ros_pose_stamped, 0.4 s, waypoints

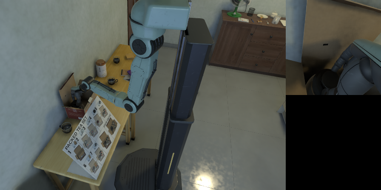R 579 -227 850, 19 18 -97, 68 -74 0, 29, tips 20 23 148, 20 87 150, 8 54 76, -13 51 67. Base. Camera 64 755 1881, 2 -73 -68, -100 -6 4
pose: {position: {x: 0.5793, y: -0.2274, z: 0.8502}, orientation: {x: -0.924, y: -0.359, z: -0.122, w: 0.050}}
gripper: {position: 0.0288}
thumb: {thumb_x: 0.0198, thumb_y: 0.0226, thumb_z: 0.1484}
index: {index_x: 0.0196, index_y: 0.0872, index_z: 0.1497}
middle: {middle_x: 0.0083, middle_y: 0.0539, middle_z: 0.0758}
ring: {ring_x: -0.0135, ring_y: 0.0513, ring_z: 0.0669}
base: {forward: 0.0000, left: 0.0000, turn_left: 0.000}

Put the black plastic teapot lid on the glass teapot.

pose: {position: {x: 0.5793, y: -0.2273, z: 0.8501}, orientation: {x: -0.924, y: -0.359, z: -0.122, w: 0.049}}
gripper: {position: 0.0347}
thumb: {thumb_x: 0.0198, thumb_y: 0.0186, thumb_z: 0.1484}
index: {index_x: 0.0196, index_y: 0.0912, index_z: 0.1497}
middle: {middle_x: 0.0083, middle_y: 0.0534, middle_z: 0.0766}
ring: {ring_x: -0.0135, ring_y: 0.0514, ring_z: 0.0669}
base: {forward: 0.0001, left: 0.0000, turn_left: 0.000}
